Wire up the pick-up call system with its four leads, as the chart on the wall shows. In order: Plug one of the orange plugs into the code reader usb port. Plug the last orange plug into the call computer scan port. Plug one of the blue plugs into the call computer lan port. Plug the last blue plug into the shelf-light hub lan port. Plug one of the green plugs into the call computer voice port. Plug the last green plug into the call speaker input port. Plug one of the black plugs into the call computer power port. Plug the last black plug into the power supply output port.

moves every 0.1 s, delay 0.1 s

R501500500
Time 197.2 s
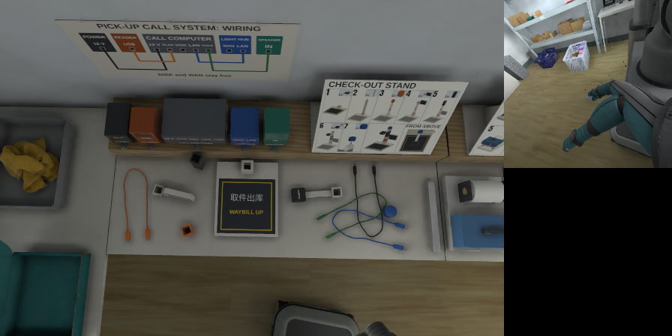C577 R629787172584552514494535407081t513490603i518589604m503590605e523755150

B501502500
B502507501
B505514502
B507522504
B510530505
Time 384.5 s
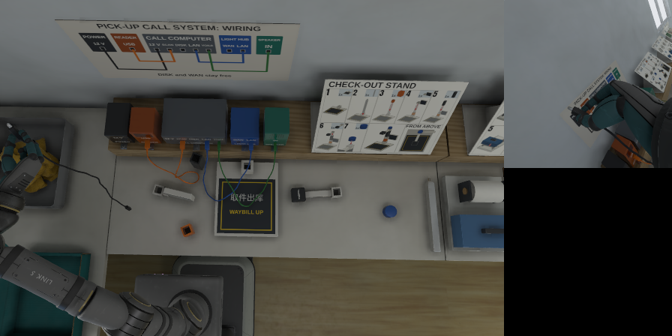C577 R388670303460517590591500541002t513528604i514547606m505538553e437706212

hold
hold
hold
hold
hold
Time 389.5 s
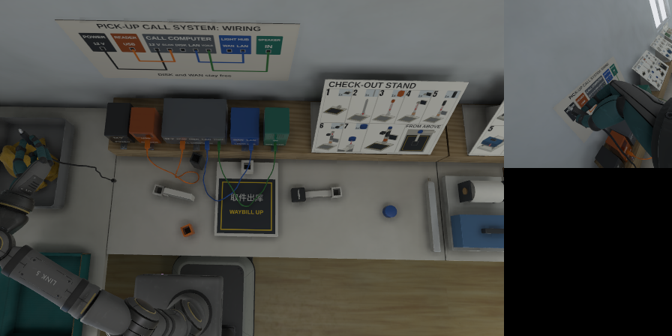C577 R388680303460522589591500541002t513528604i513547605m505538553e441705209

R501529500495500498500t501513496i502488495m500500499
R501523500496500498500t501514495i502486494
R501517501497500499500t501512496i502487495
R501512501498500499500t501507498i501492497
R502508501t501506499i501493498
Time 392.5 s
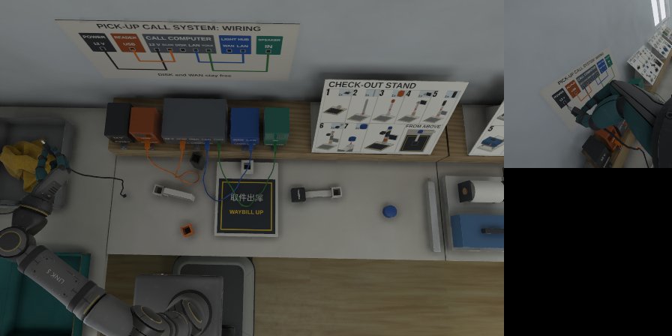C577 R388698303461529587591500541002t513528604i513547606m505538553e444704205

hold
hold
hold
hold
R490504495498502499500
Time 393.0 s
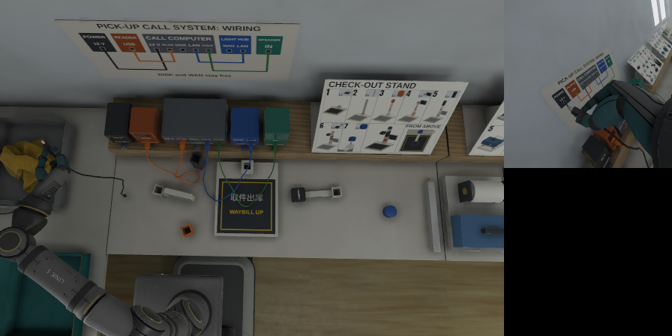C577 R388698303461529587591500541002t513528604i513547606m505538553e444704205

R478508490496503498500
R462513484493505497500
R453517481491507497500
R449524481490508497500
R449531484489507496500t501508498i502491497
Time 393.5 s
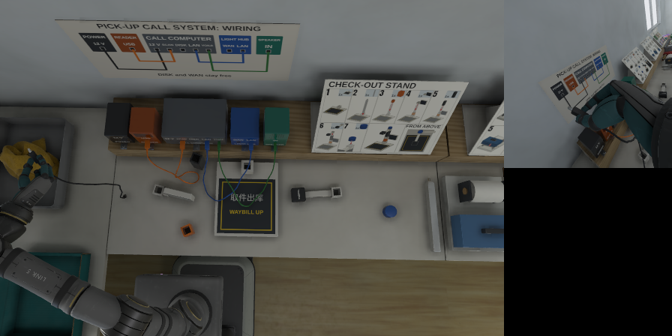C577 R376703298467537587594500535002t513528604i513547606m505538553e437706211

R457540492489502496500t501510497i502490496
R466547501490496496500t501512496i502488495m500500499
R480553511490491496500t501514495i502487494
R491556519490489496500t501509498i501492497
R500558522490490496500t501507498i501493497
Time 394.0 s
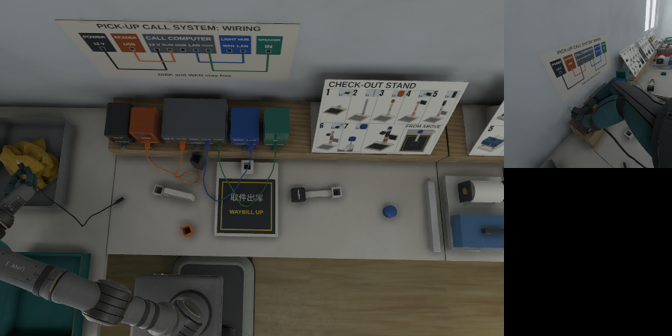C577 R361721296469551580593500537002t513528604i514546605m506538553e422715218

R505558522490492496500t501509497i501491496
R508559521490495496500t501511496i502490496
R511559519490499496500t501513496i502488496
R513559518491501496500t501514495i502487494
R515559517491502497500t501512496i502488495
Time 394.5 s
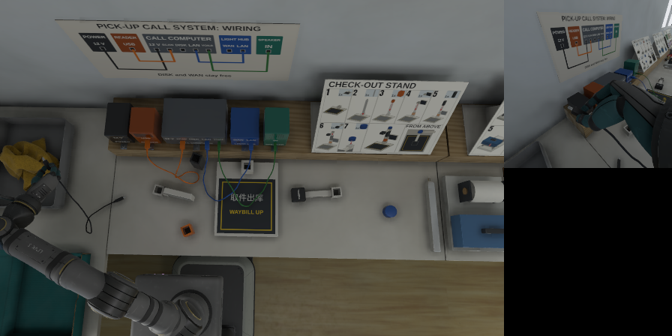C577 R362745304466563570590500544002t513528604i514547605m506538553e425715222

R519557517491503497500t501507498i501493497
R522555518491504498500t501506498i501494498
R525551518490507503500
R527545518490511509500m500500501
R528541518489514513500
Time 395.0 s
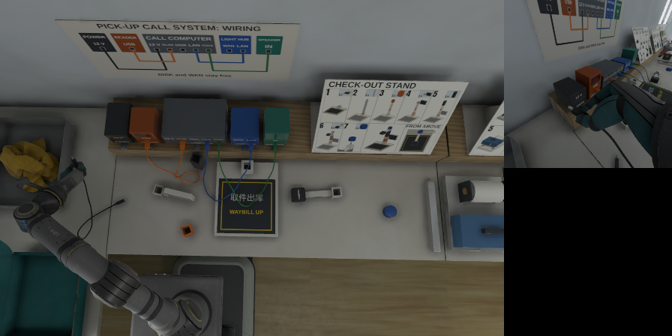C577 R370768311471572563592504538002t513528604i514547605m506538553e425718228

R530537519488516515500t501509498i502492497
R531536519488516515500t500507499i501493498
R532534519488516515500
R533534520488516514500
R532532522489516514500t501507498
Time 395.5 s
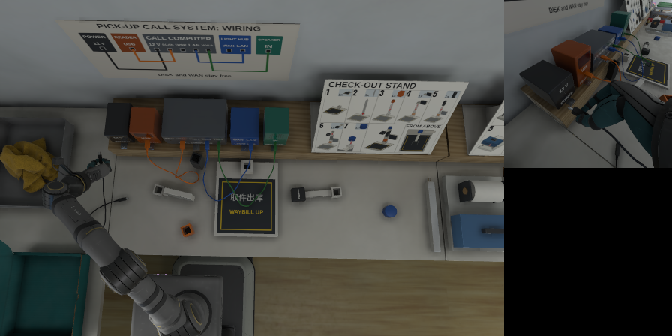C577 R382784319469576557595527515002t513528605i513547605m506538553e428722235

R527528527491513510500e510519525
R520521529494508507500e506522524
R512513523
R506506513
Rt501508497i502491497
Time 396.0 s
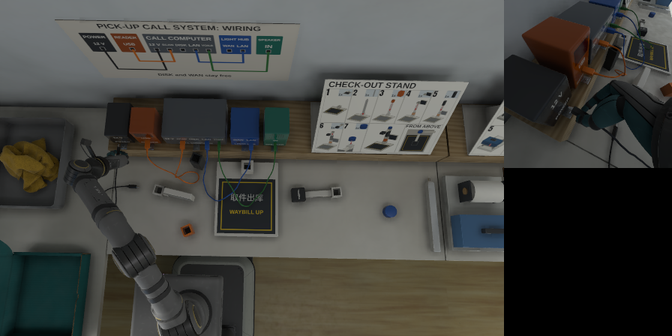C577 R390793328468578554592538499002t513528605i513547605m506538553e431729244

Rt501507498i501493498
hold
Ri501493497
hold
hold
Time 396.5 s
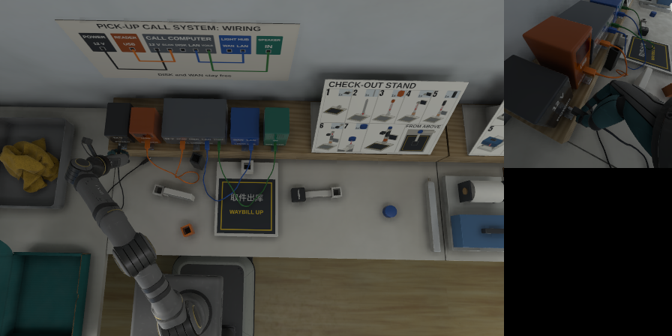C577 R391794329468578554592539499002t513528604i514547605m506538553e431730245

R500499500
hold
hold
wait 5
R503494489502498498500
R506486479504496495500
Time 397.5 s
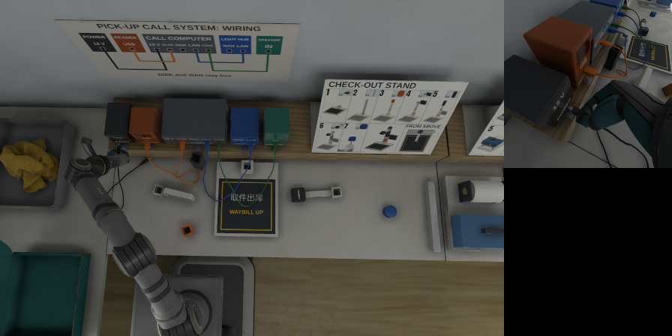C577 R390794329468578554592539499002t513528605i514547605m506538553e431730245

R513473475506493491500
R521463478507491489500
R527456483508490487500t501509497i501492497
R530452485508489486500t501511497i501490497
R531452487508489486500t502512496i502489496m500500499
